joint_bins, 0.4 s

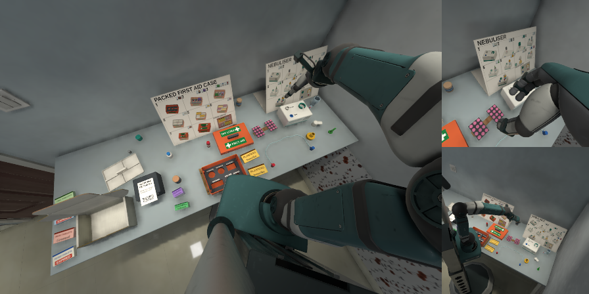R joints -2 -8 125 30 36, 491 51 381, 0 35 -94, 89 -43 -16, 45, tips 15 17 124, 23 77 125, 6 77 125. Torso joints 694. Base. Camera -3 190 822, 38 12 -92, 29 -96 0

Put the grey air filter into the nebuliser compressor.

128 128 128 128 128 121 128 128 128 128 128 128 128 128 128 128 133 129 168
